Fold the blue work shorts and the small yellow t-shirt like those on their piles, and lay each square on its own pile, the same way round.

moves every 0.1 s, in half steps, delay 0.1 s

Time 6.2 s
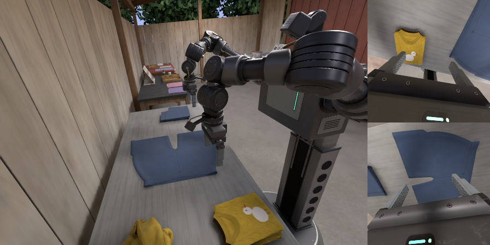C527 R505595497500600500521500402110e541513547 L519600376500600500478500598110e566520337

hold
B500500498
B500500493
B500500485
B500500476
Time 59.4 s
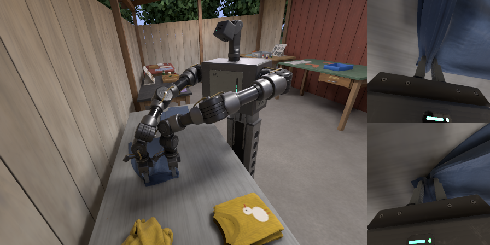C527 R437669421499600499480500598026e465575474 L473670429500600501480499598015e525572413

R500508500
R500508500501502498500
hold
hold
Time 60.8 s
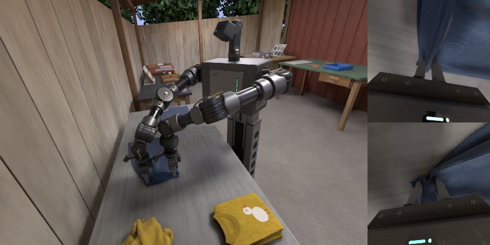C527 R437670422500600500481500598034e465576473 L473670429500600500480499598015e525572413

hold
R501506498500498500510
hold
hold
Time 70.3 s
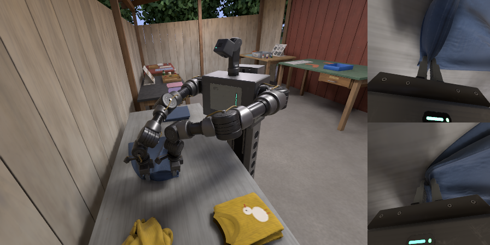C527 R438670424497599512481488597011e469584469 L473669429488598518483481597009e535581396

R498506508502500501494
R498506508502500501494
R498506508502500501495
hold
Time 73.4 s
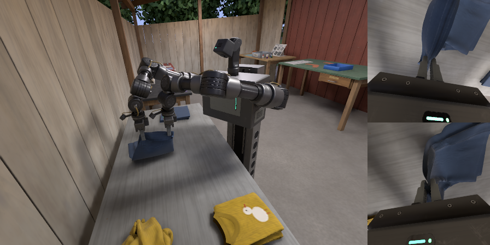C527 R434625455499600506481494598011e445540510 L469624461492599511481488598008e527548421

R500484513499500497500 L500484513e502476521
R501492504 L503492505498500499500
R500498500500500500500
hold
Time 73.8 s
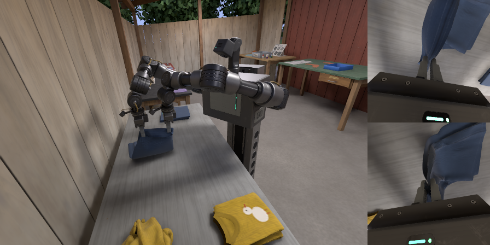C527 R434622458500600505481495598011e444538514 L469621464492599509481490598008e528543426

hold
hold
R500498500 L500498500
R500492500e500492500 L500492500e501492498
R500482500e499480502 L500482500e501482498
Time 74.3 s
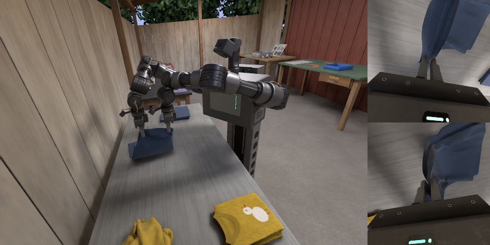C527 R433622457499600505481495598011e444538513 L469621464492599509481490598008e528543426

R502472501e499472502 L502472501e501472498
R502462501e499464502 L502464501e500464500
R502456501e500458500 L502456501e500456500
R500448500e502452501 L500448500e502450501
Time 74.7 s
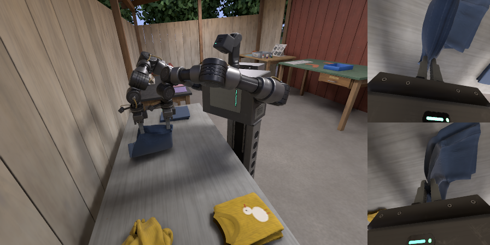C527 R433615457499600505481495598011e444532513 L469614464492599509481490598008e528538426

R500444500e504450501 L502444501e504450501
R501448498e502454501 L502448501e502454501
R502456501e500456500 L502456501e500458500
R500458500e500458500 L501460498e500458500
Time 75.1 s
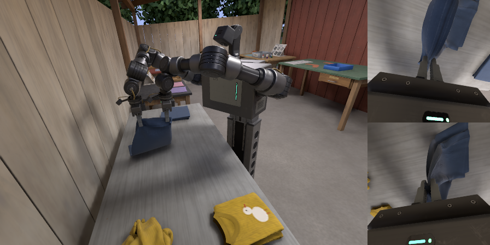C527 R434604457499600505481495598011e444522513 L469603464492599509482490598008e528527427

R500460500e500458500 L501460498e501460498
R500458500e500458500 L500458500e501460498
R502456501e500458500 L502456501e500456500
R503456499e500458500 L502456501e500456500
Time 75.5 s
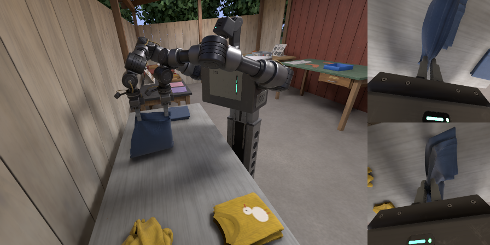C527 R433595457499600505481495598011e445513513 L469595463492599509482490598008e528519426

R502456501e500458500 L502456501e500458500
R500458500e500458500 L500458500e500458500
R500456500e499456502 L500458500e500456500
R500454500e500456500 L500456500e500456500
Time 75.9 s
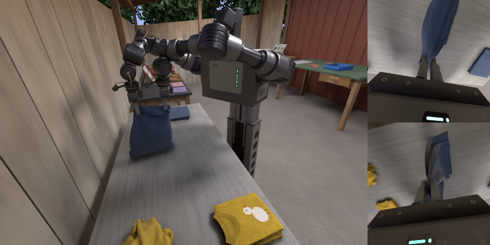C527 R433586457499600505481495598011e444504513 L469585463492599509481490598008e528509427

R500456500e500456500 L502456501e501458498
R502458501e500458500 L502458501e501458498
R502456501e500458500 L500456500e500456500
R500456500e500458500 L500456500e500458500
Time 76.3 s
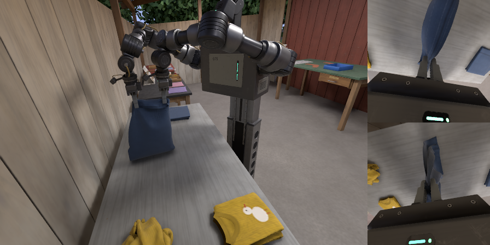C527 R434577457499600505481495598011e444495513 L469576464492599509481490598008e528500426

R500456500e500458500 L502456501e501458498
R500454500e500456500 L502456501e501456498
R502454501e500454500 L502454501e500454500
R502454501e500454500 L502454501e500454500
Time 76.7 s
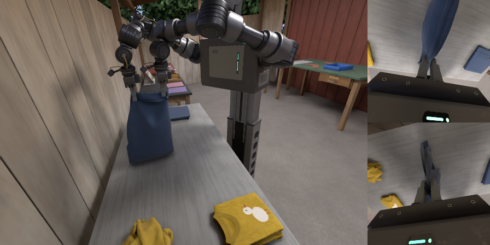C527 R433568457499600505481495598011e444485513 L469567464492599509481490598008e528491426

R502454501e500454500 L500454500e500454500
R500458500e500456500 L500460500e501458498
R500466500e498462499 L500468500e499462497
R501476498e498474499 L502478501e499474496
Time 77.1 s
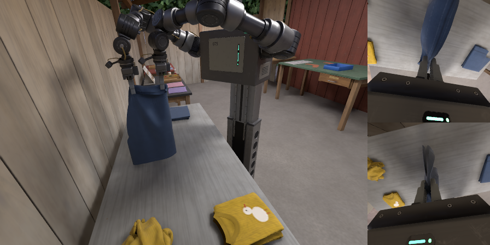C527 R433559458499600505481495598011e444476513 L469558464492599509481490598008e528481427

R501484498e497484501 L502484501e501486498
Le501496498
hold
R502498501
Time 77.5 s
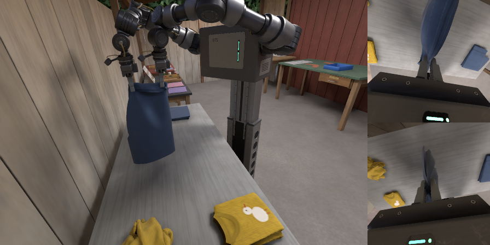C527 R433557457499600505481495598011e444472513 L469556464492599509481490598008e528478426

hold
hold
hold
hold
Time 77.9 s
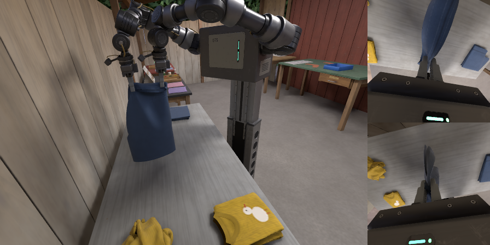C527 R433557457499600505481495598011e444472513 L469556464492599509481490598008e528478426

hold
hold
hold
hold
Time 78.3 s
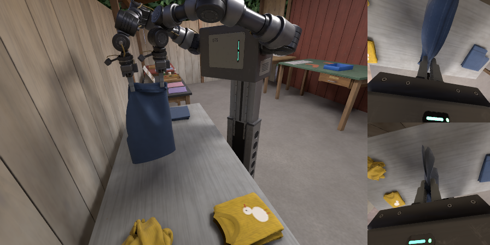C527 R433557457499600505481495598011e444472513 L469556464492599509481490598008e528478426

hold
hold
hold
hold
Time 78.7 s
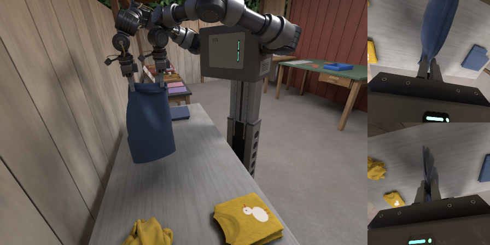C527 R433557457499600505481495598011e444472513 L469556464492599509481490598008e528478426

R504498501500502500500 L504500499500502500500
R506498502500504500500e506490502 L508500496501504498500
R512498502500506500500e508486502 L514498496499506497500
R518496502500508500500e508486502 L519498493499508497500
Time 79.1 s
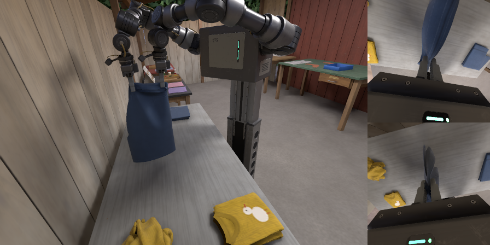C527 R434557458500600505483495598011e444472513 L470556463493599509483490598008e528478426

R524496503500510500500 L526498491499510497500
R529496507500514500500 L531498489499514497500
R534496506500516500500 L535498488499516497500
R537496508500516500500 L538500487499518497500
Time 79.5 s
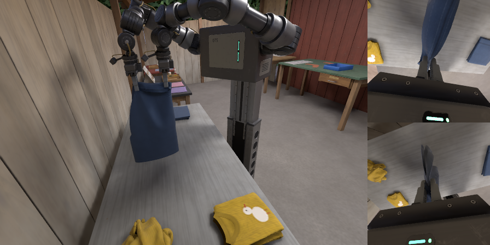C527 R439556459500600505492495600011e445470514 L475556461495600508492491599008e529477423

R541498509500518500500 L542500486497518497500
R546498508500520500500 L545498483496520499500
R549498509498522499500 L550498482496522499500
R552496508498524499500e505486506 L550498482499522497500e524484470
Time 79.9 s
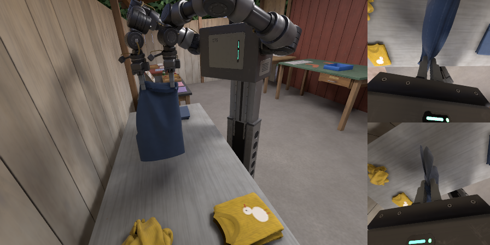C527 R448556460500600505505495600011e444470516 L484556458497600507505494600008e533475416

R556496509500524500500e514476502 L552498481499524497500
R558496510500524500500e513482500 L552500481497526497500
R560498510500524500500e504494499 L554500481497526497500
R560496510498526499500e503496499 L552498481496526499500
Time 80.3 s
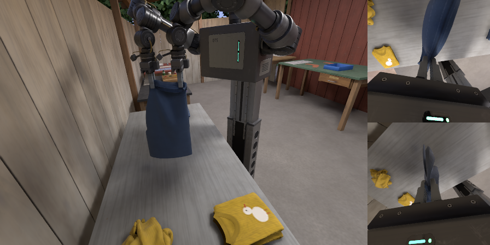C527 R460556462501600504523496597011e446467517 L495556454500600505523495597008e538472410

R560498510498526499500 L550498480498524499500
R560498510498526499500 L550498480498524499500
R560498508498524499500 L550498480498524499500
R563498507500524500500 L550500480498526499500
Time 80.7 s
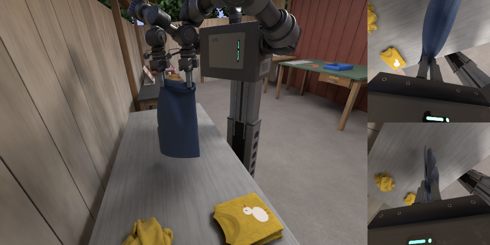C527 R472556464501600502541497591010e447466516 L505556450501600503540497592008e544470403

R560498508500524500500 L547500483498524499500
R558498508498522499500 L543498484498522499500
R556498509497522501500 L541498484497522501500
R552498508499520502500e522486478 L538498487497522501500
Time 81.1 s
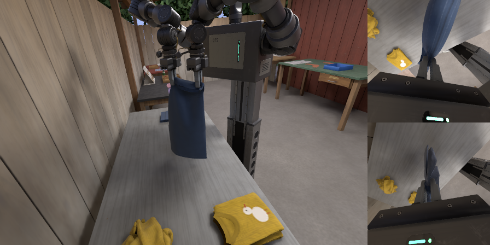C527 R485556466501600501555499583010e449465512 L515556446501600502555498583008e550469398

R551498505500518500500e524486478 L535498488498520499500
R547498504500518500500 L533498487500518500500
R543498503498516499500 L531500489500516500500
R537498503498514499500 L526500489500514500500e520490490
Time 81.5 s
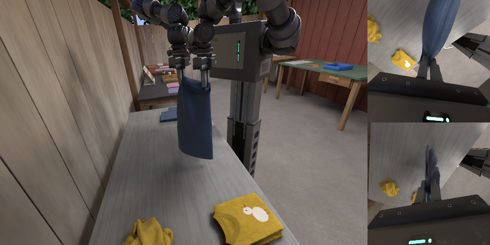C527 R495555467500600501566500575010e453463508 L522555443500600501566499575008e555468394

R529498503500512500500 L519500493498510499500e514490494
R522498505500508500500 L516498495498508499500
R515498505500506500500 L511498497500508500500
R510498501500504500500 L507498498
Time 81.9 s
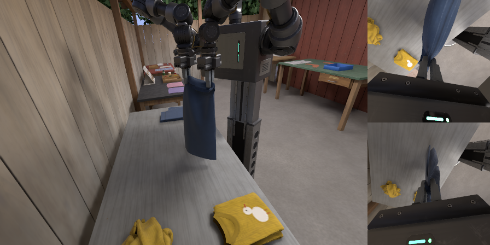C527 R501555468500600500572500570010e457462504 L527555441500600500572500570008e558466392

hold
R503500499
hold
hold
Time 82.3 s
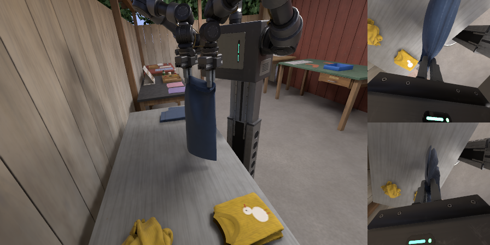C527 R502556467500600500573500569010e457462503 L527555441500600501573500569008e559466391

hold
hold
hold
B496500493
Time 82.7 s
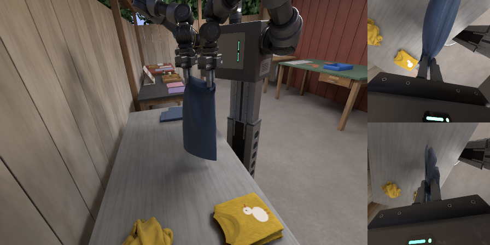C527 R502556467500600500573500569010e457462503 L527555441500600500573500569008e559466391

B490500481
B483501467
R503496511 B477501455
L503496511497502501500 B471501445
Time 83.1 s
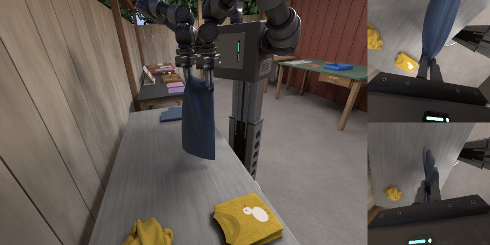C527 R503556475500600501577499564010e460462512 L525556447500600501577499564008e556467395

B466502437
L503498503 B462502429
B460503425
B460503424
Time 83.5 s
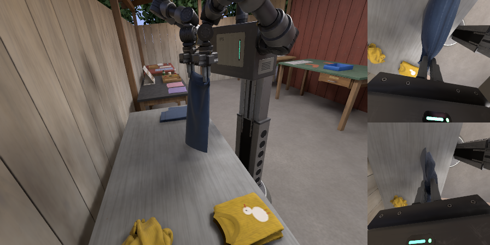C527 R508556501500600500588500547010e472462543 L525555469500600500588500547008e545466410

R502498501500502500500 B461503425
B462503430
L500500500 B465502434
B469502443
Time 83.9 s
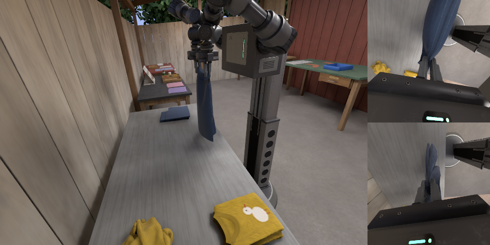C527 R521555527500600500597500526010e495462576 L530555492500600500597500526008e536466431

B474502452
L500500494 B481501464
R497500495 B488501477
R495500494 B495501490
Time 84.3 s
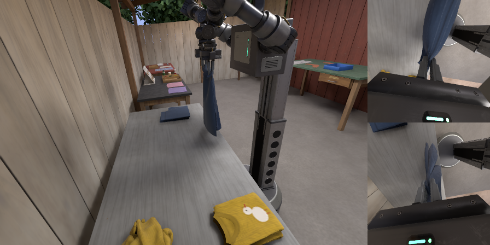C527 R532555541500600500599500513009e514462595 L536555505499600500599501513008e533466445

R494500494500498500500 L494502494501500498500
hold
hold
hold
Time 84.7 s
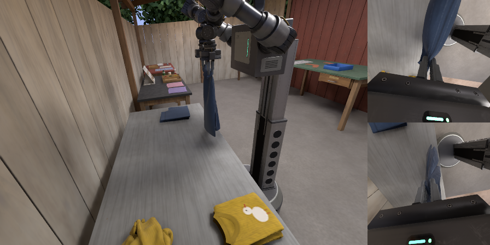C527 R531556541500600500599500513009e516462597 L536556505500600500599500513008e533466446

hold
R504498501
hold
hold
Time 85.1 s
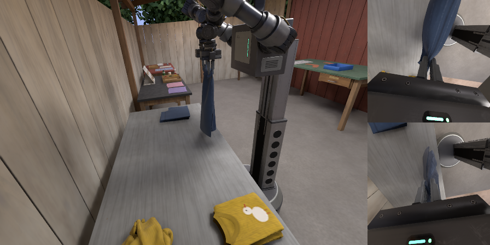C527 R532555541500600500599500513009e516462597 L536555506500600500599500512008e533466446

B500500500
hold
hold
hold
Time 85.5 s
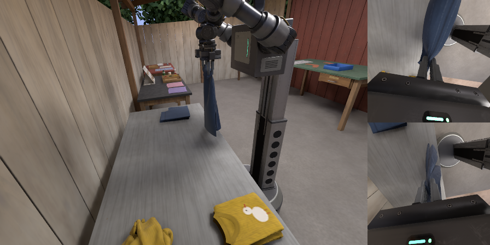C527 R531555541500600500599500513009e516462597 L536556505500600500599500512008e533466446

hold
hold
hold
hold
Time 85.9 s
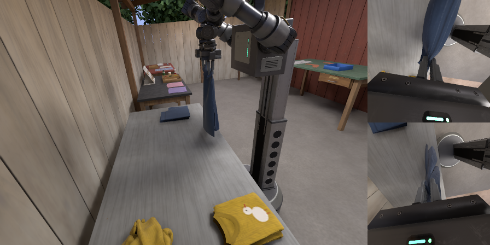C527 R532555541500600500599500513009e516462597 L536555505500600500599500512008e533466446

hold
hold
hold
hold
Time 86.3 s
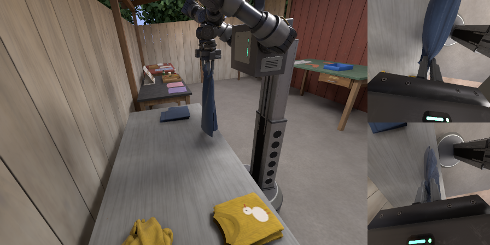C527 R532555541500600500599500513009e516462597 L536555505500600500599500512008e533466446

hold
hold
hold
hold
